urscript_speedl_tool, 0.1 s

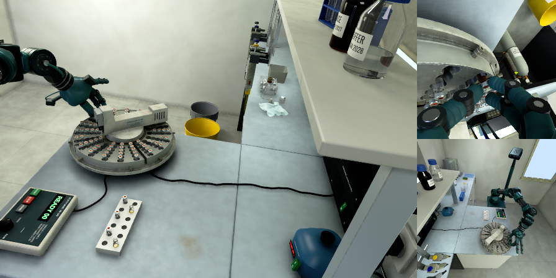R -303 534 930, 51 75 42, -26 -33 91, 3, tips 0 -13 144, 35 101 130, 12 10 147, -12 6 146, -35 101 130. Camera 1525, 6 55 83, 99 -11 0

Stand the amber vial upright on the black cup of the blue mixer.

speedl(in_tool([-0.006, 0.003, -0.008, 0.00, 0.00, 0.00]), a=5)
rq_move(255)
set_thumb([0.000, 0.000, 0.000])
set_index([0.000, -0.012, 0.011])
set_middle([0.000, 0.000, 0.000])
set_ring([0.000, 0.000, 0.000])
set_little([0.000, -0.012, 0.011])
